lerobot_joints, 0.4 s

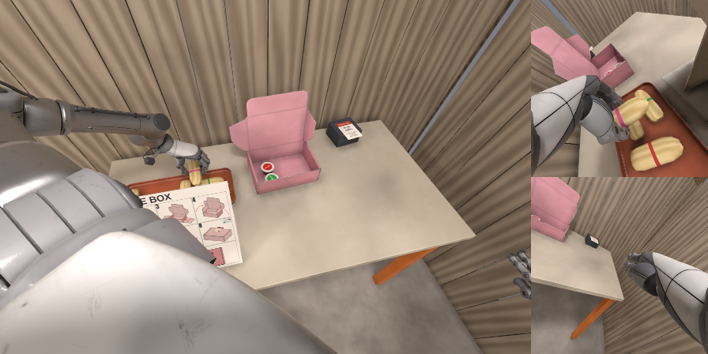R joints -8 35 -1 136 43 -62 -3, 497 -298 1041, 30 17 -94, 82 47 34, 36, tips 31 105 101, 29 152 109, 5 162 115, -19 157 105. L joints -14 86 -23 95 125 -29 -65, 377 609 898, -1 0 -100, -81 59 1, 39, tips 14 -23 134, 25 -78 135, 7 -78 135, -11 -78 131. Torso joints 889. Base. Head 39 52. Camera 111 50 1581, 48 39 -79, 63 -78 0
{"right_j1.pos": -8.4, "right_j2.pos": 34.8, "right_j3.pos": -1.3, "right_j4.pos": 136.0, "right_j5.pos": 43.2, "right_j6.pos": -61.5, "right_j7.pos": -3.3, "right_grip.pos": 34, "right_thumb_x.pos": 30.5, "right_thumb_y.pos": 104.9, "right_thumb_z.pos": 100.8, "right_index_x.pos": 28.7, "right_index_y.pos": 151.6, "right_index_z.pos": 108.9, "right_middle_x.pos": 4.6, "right_middle_y.pos": 162.0, "right_middle_z.pos": 114.9, "right_ring_x.pos": -19.1, "right_ring_y.pos": 156.7, "right_ring_z.pos": 105.0, "left_j1.pos": -14.1, "left_j2.pos": 86.1, "left_j3.pos": -23.2, "left_j4.pos": 95.1, "left_j5.pos": 124.5, "left_j6.pos": -28.5, "left_j7.pos": -65.3, "left_grip.pos": 38, "left_thumb_x.pos": 14.0, "left_thumb_y.pos": -22.9, "left_thumb_z.pos": 134.0, "left_index_x.pos": 24.6, "left_index_y.pos": -78.0, "left_index_z.pos": 135.2, "left_middle_x.pos": 6.6, "left_middle_y.pos": -78.4, "left_middle_z.pos": 134.8, "left_ring_x.pos": -11.2, "left_ring_y.pos": -77.9, "left_ring_z.pos": 131.3, "t1.pos": 889.3, "forward.pos": 0.0, "left.pos": 0.0, "turn_left.pos": 0.0, "pan.pos": 39.2, "tilt.pos": 51.8}

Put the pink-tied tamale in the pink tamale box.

{"right_j1.pos": -8.4, "right_j2.pos": 34.9, "right_j3.pos": -1.2, "right_j4.pos": 136.1, "right_j5.pos": 43.3, "right_j6.pos": -61.6, "right_j7.pos": -3.2, "right_grip.pos": 35, "right_thumb_x.pos": 30.2, "right_thumb_y.pos": 104.6, "right_thumb_z.pos": 100.3, "right_index_x.pos": 29.1, "right_index_y.pos": 154.7, "right_index_z.pos": 104.8, "right_middle_x.pos": 4.6, "right_middle_y.pos": 165.5, "right_middle_z.pos": 110.3, "right_ring_x.pos": -18.7, "right_ring_y.pos": 156.4, "right_ring_z.pos": 105.8, "left_j1.pos": 4.5, "left_j2.pos": 84.8, "left_j3.pos": -38.4, "left_j4.pos": 100.1, "left_j5.pos": 104.8, "left_j6.pos": -25.0, "left_j7.pos": -40.3, "left_grip.pos": 23, "left_thumb_x.pos": 15.1, "left_thumb_y.pos": -37.7, "left_thumb_z.pos": 131.0, "left_index_x.pos": 23.9, "left_index_y.pos": -69.8, "left_index_z.pos": 133.5, "left_middle_x.pos": 6.5, "left_middle_y.pos": -74.5, "left_middle_z.pos": 133.9, "left_ring_x.pos": -11.1, "left_ring_y.pos": -75.8, "left_ring_z.pos": 131.1, "t1.pos": 889.1, "forward.pos": -0.1, "left.pos": 0.0, "turn_left.pos": 0.0, "pan.pos": 39.2, "tilt.pos": 51.8}
